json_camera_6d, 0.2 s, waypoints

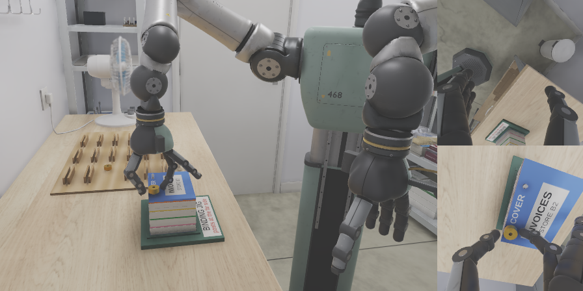R -148 91 784, -3 94 34, 85 -16 51, 33, tips 0 -27 145, 23 103 129, 0 23 147, -23 103 129. L 219 146 519, -4 94 33, -74 19 -64, 126, tips 0 73 145, 23 -71 147, 0 -71 147, -23 -71 147. Base. Camera 485, 3 -94 -34
{"right": {"position": [-0.148, 0.091, 0.784], "rotation": [-0.530, -0.303, 0.792, 0.848, -0.160, 0.506], "gripper": 0.033, "thumb": [0.000, -0.027, 0.145], "index": [0.023, 0.103, 0.129], "middle": [0.000, 0.023, 0.147], "ring": [-0.023, 0.103, 0.129]}, "left": {"position": [0.219, 0.146, 0.519], "rotation": [0.670, 0.275, -0.690, -0.741, 0.194, -0.643], "gripper": 0.126, "thumb": [0.000, 0.073, 0.145], "index": [0.023, -0.071, 0.147], "middle": [0.000, -0.071, 0.147], "ring": [-0.023, -0.071, 0.147]}, "base": [0.000, 0.000, 0.000]}

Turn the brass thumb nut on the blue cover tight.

{"right": {"position": [-0.147, 0.091, 0.786], "rotation": [-0.525, -0.300, 0.796, 0.851, -0.156, 0.502], "gripper": 0.024, "thumb": [0.000, -0.023, 0.145], "index": [0.023, 0.103, 0.129], "middle": [0.000, 0.018, 0.147], "ring": [-0.023, 0.104, 0.128]}, "left": {"position": [0.219, 0.146, 0.519], "rotation": [0.662, 0.280, -0.695, -0.748, 0.197, -0.633], "gripper": 0.126, "thumb": [0.000, 0.073, 0.145], "index": [0.023, -0.071, 0.147], "middle": [0.000, -0.070, 0.147], "ring": [-0.023, -0.071, 0.147]}, "base": [0.000, 0.001, 0.001]}
